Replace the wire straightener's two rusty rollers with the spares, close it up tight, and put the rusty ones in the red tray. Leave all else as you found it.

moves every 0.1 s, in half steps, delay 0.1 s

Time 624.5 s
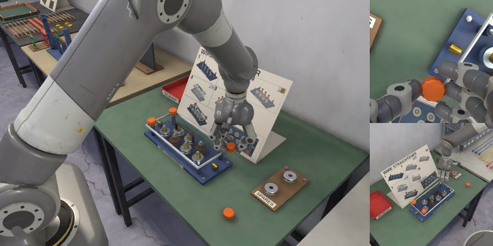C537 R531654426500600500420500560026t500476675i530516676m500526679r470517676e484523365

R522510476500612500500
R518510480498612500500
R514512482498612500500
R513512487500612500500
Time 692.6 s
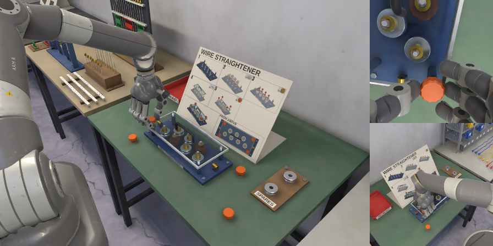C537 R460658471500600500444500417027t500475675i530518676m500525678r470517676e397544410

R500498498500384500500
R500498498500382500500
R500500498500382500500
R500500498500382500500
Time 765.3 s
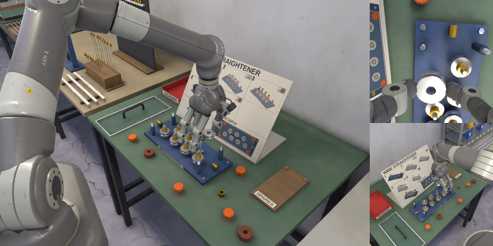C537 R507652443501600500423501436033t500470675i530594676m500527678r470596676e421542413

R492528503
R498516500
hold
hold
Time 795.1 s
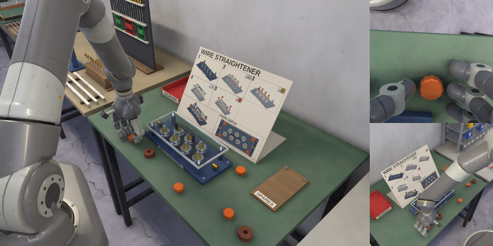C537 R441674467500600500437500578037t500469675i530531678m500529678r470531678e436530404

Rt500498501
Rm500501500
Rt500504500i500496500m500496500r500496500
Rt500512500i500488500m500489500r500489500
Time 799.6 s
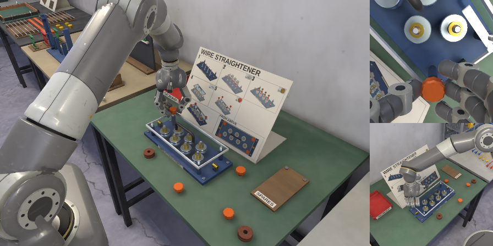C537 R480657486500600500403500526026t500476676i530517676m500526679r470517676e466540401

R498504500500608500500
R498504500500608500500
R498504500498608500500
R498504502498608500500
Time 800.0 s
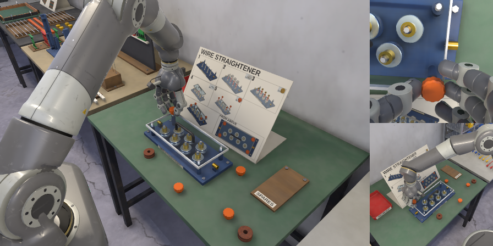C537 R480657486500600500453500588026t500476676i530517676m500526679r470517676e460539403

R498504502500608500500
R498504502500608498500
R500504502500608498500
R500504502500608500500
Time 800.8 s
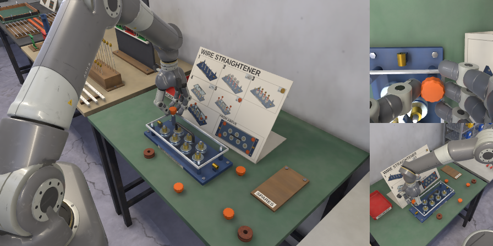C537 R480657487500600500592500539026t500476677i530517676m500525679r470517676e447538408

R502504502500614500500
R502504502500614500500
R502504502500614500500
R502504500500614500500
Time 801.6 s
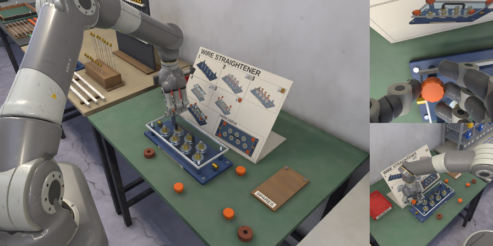C537 R480657487500600500524500403026t500476677i530517676m500525679r470517676e431543414

R502504498500614500500
R502504498500614498500
R502502498500608498500
R502504500500582500500
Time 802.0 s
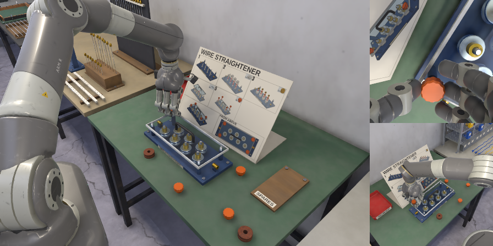C537 R480657487500600500443500418026t500476677i530517676m500525679r470517676e424548417

R502504500500556500500
R500502498500544500500
R500502498500544500500
R502504498500542500500e467534513
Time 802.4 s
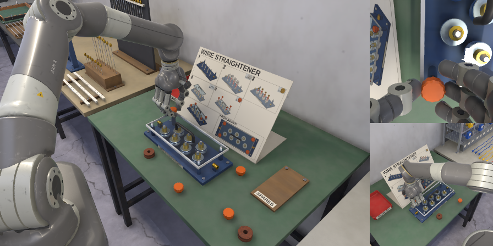C537 R480657487500600500417500445026t500476676i530517676m500526679r470517676e421550418

R500502500500528500500e465536514
R500502500
hold
hold
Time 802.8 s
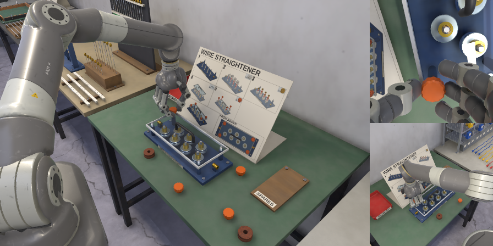C537 R480657487499600500411499455026t500476676i530517676m500526679r470517676e416555420

Rt500509497i500499500m500488496e492508503
R500502500500498500500t500504499m500495499
R500502500500490500500t500499500i500501500m500501500e488512503
R500502500500476500500t500498500i500503500m500502500r500502500e494506501
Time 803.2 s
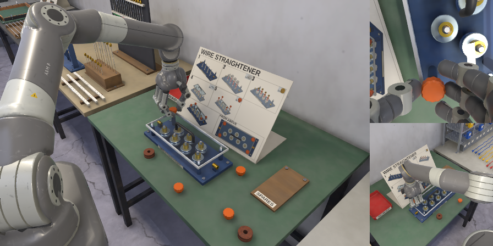C537 R480657487499600500412499452028t500476677i530516676m500527679r470517676e415556420

R498502498500442498500t500497500i500504500m500503500r500504500
R498502498500408500500t500496500i500505500m500504500r500505500
R500500500500390500500t500491500i500510501m500506500r500510501
R500498500500386500500t500492499i500509501m500502499r500510501
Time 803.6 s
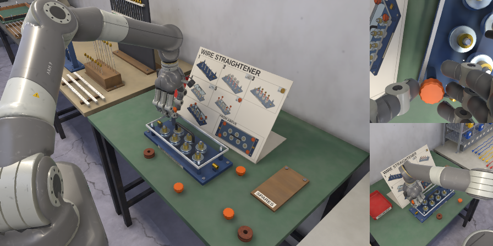C537 R480658487500600500456500410037t500471677i530522677m500531679r470522677e419552419

R498498500500384500500t500495499i500508501m500500499r500508501
R500498500500384502500t500499499
R500498500500386502500
R500500500500386500500t500501500m500499500
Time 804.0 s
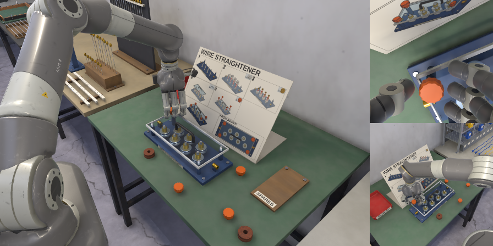C537 R480658487500600499542500409041t500466676i530530677m500531678r470529678e427545415

R500500498502384500500
R500498500500386502500
R500498500500386502500
R500500500500386500500e531488489
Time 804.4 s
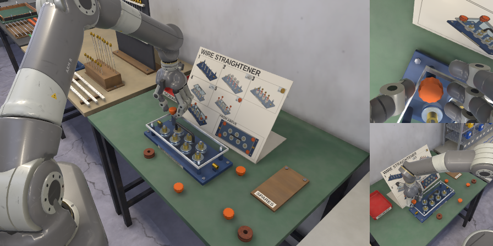C537 R480658487500600500597500475040t500467676i530530678m500531678r470530678e436541412

R500500498500388500500
R500498500500388502500
R502498500500390502500
R500500498500392500500
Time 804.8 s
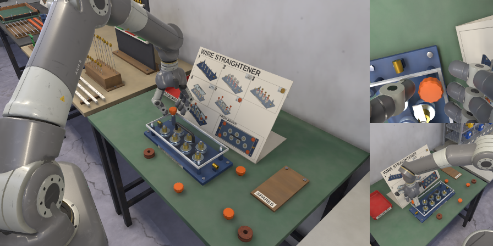C537 R480657487500600500582500557040t500467676i530530678m500530678r470530678e443539410

R498500498500392500500
R500500500500390500500
R502500500500390500500
R500500500500392502500
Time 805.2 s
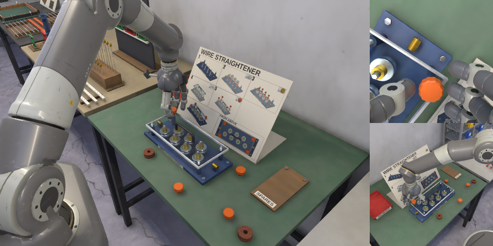C537 R480658487500600500512500599040t500467676i530530678m500530678r470530678e451538407

R500498500500392502500
R500500500500390500500e525502491
R500500500500390500500
R500500500500392500500
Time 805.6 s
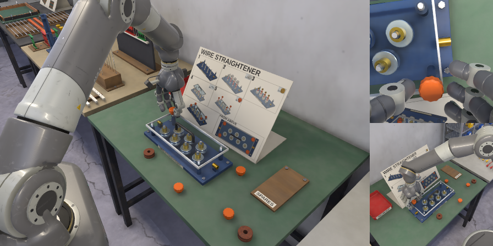C537 R480658487500600500434500575040t500467676i530530678m500530678r470530678e457539405

R502500500500392500500
R500500498500394500500
R500500500500396500500
R500500500500396500500
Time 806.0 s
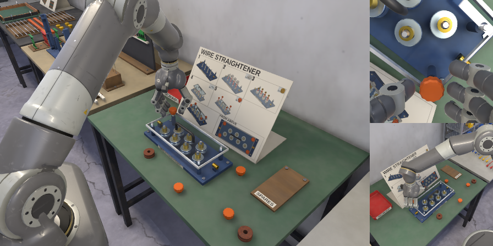C537 R480657487500600500400500503040t500467676i530530678m500530678r470530678e464540402

R500500498500396500500
R500500498500398500500
R500500500500400500500
R500500502500426500500
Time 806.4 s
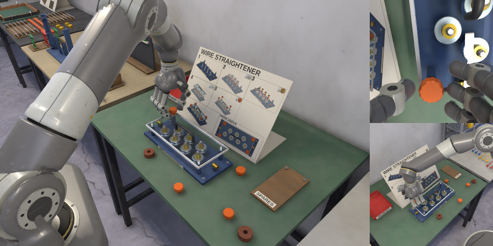C537 R480657487500600500427500431040t500467676i530530678m500530678r470530678e469541400

R500500500500468502500
hold
hold
Rt500505500i500496501m500494500r500496501
Rt500512500i500489501m500488500r500489501
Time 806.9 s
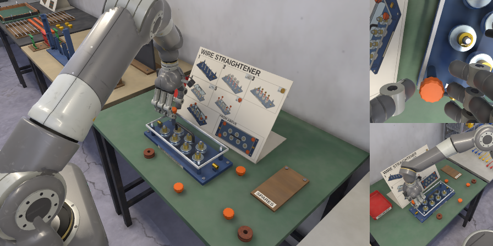C537 R480657487500600500438500422040t500467676i530530678m500530678r470530678e471542400

Ri500489500r500489500
Rt500503499i500499499m500499499r500499499
Rt500504498i500502499m500497498r500501499
Rt500509496i500501499m500494497r500500499
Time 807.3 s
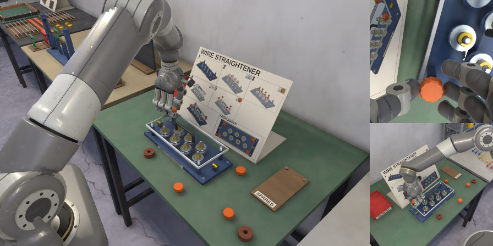C537 R480657487499600500438500422029t500473676i530522678m500526679r470522678e471542400

R500498500500506500500i500498499r500498499
R500498500500534500500t500511497i500495499m500491498r500495499
R500498498500564498500t500510497
R498498498500584498500
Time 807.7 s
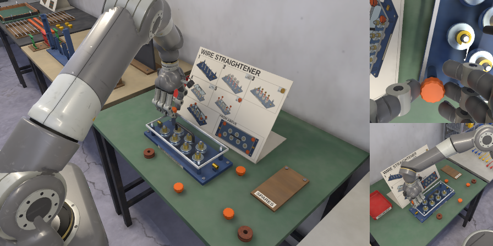C537 R480658487500600500425500434027t500475675i530521677m500526678r470520677e469541401

R498498498500598500500t500510497i500498500m500489498
R498498498500604500500r500499500
R498498500500606500500m500489497
R498498500500606500500t500511497i500499500r500499500
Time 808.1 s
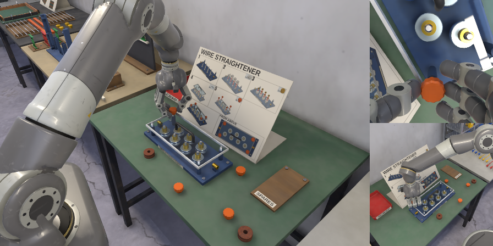C537 R480658487500600500400500503026t500475676i530518677m500525679r470518677e464540402

R498500500500606500500
R498500500500606500500
R498498500500606498500
R498500502500606498500
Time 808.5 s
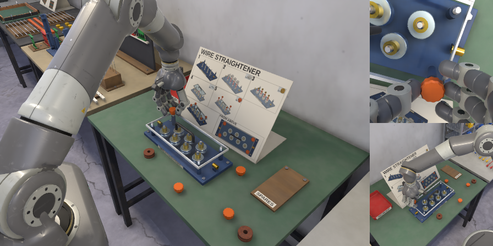C537 R480658486499600500434500575026t500476676i530517677m500525679r470517676e458538404

R498500502500606500500
R500498502500608500500
R500500502500610500500
R500500502500612498500
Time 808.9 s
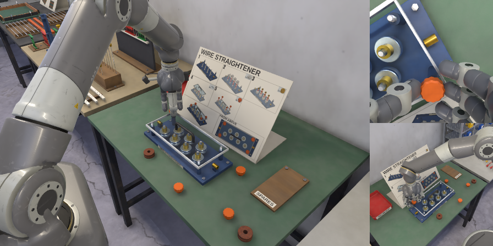C537 R480658486500600500510500599026t500475676i530517677m500525679r470517676e451538407

R500498502500612498500
R502500502500612500500
R502500502500612500500
R502498502500612500500
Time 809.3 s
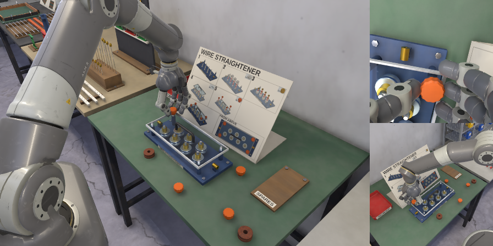C537 R480658487499600500582501557026t500475676i530517677m500525679r470517676e444539409

R502500502500612498500
R502500500500612498500
R504498500500612500500
R504500500500612500500e459516514
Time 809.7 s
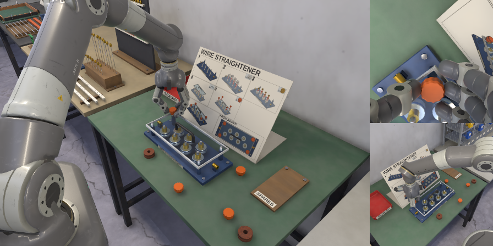C537 R479658487500600500597500476026t500476676i530517677m500526679r470517676e437541412

R504500500500612498500
R502500498500612498500
R504500498500612500500
R504500498500612500500
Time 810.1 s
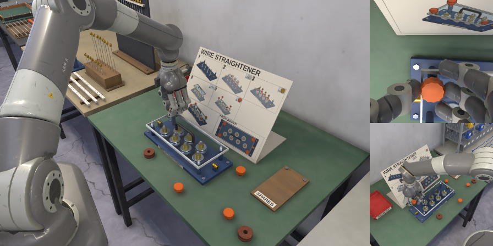C537 R480658487500600500545500410026t500476676i530517677m500526679r470517676e428545415

R502498498500610500500
R502500496500612500500
R502500496500612500500
R500500498498612500500
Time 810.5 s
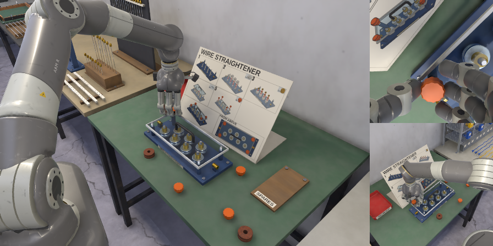C537 R480658487500600501461500408026t500476676i530517677m500526679r470517676e420550418

R500500498498612500500
R500498498500586500500
R500498498500540500500
hold
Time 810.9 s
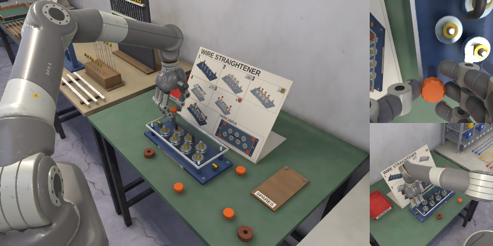C537 R480658487500600500411500455026t500476676i530517677m500526679r470517676e416555420

hold
hold
hold
Rt500505498m500494498e490506501
R498498498500498498500t500499500m500499500
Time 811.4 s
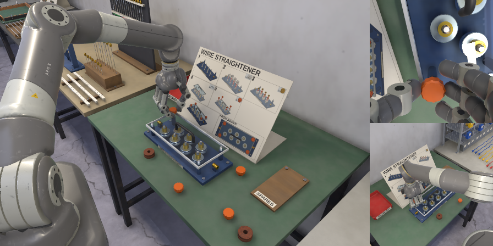C537 R480658487499600500410499456026t500476676i530517677m500526679r470517676e415556420

R498498498500490498500t500498500i500502500m500502500r500502500e486510503
R500498498500474500500t500498500i500503500m500503500r500503500
R500500500500440500500t500497500i500505500m500504500r500505500
R500500500500408500500t500494500i500509501m500507500r500510501
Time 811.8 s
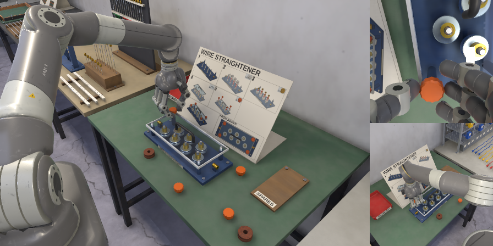C537 R480658487500600500419500442032t500473676i530519677m500528679r470519676e415556420

R500498500500394500500t500493499i500509501m500503499r500510501
R500498500500390500500t500496499i500507501m500501499r500508501
R502500500500388500500i500505501
R500500498500386502500m500499500
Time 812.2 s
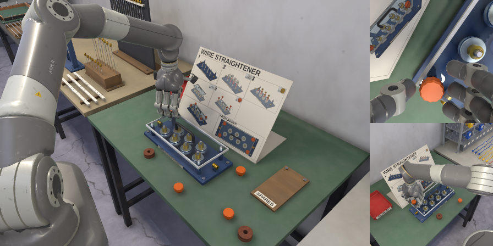C537 R480658487500600500486500401041t500467676i530528677m500531678r470529677e422549417

R500498500500386502500e533478487
R500498500500386500500r500501500
R500500500500384500500
R500500498500386500500
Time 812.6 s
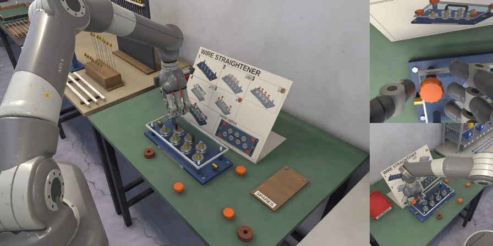C537 R480658487500600500568500426040t500467676i530530678m500531678r470530678e430544414

R502500498500386500500
R500498500500386502500
R500498500500388502500
R502500500500390500500
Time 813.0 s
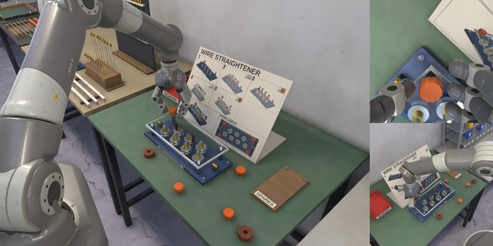C537 R480658487500600500600500505040t500467676i530530678m500531678r470530678e439540411

R500500500500390500500
R500500500500390500500
R500500498500392502500
R500498498500392502500
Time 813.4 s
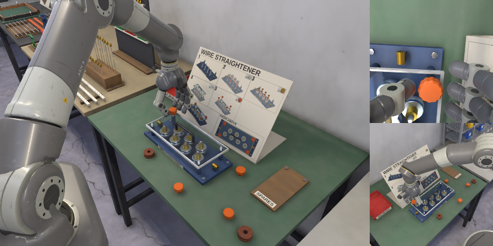C537 R480658487500600500562500578040t500467676i530530678m500531678r470530678e446539408

R500498500500392500500e527498491
R500500500500390500500
R500500500500390500500
R502500500500392500500
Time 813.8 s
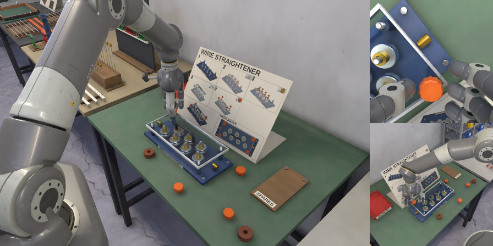C537 R480658487500600500483500599040t500467676i530530678m500531678r470530678e453538406

R500500500500392500500
R498500500500392500500
R500500498500390500500
R500500498500392500500
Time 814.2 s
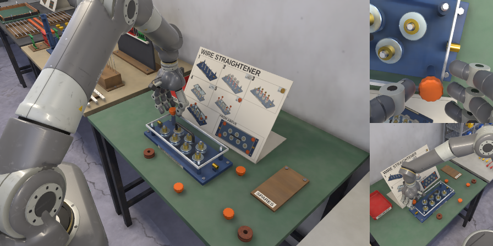C537 R480658487500600500415500553040t500467676i530530678m500531678r470530678e460539403

R500500500500396500500
R500500500500396500500
R500500500500396500500
R500500500500398500500
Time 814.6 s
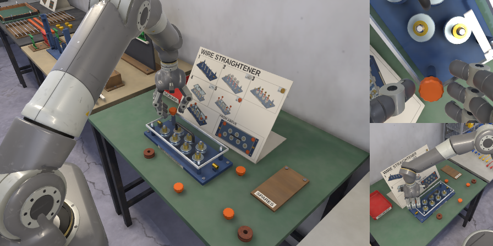C537 R480658487500600500403500475040t500467676i530530678m500531678r470530678e466540401

R500500500500400500500
R502500500500424500500
R500500500500464500500
hold
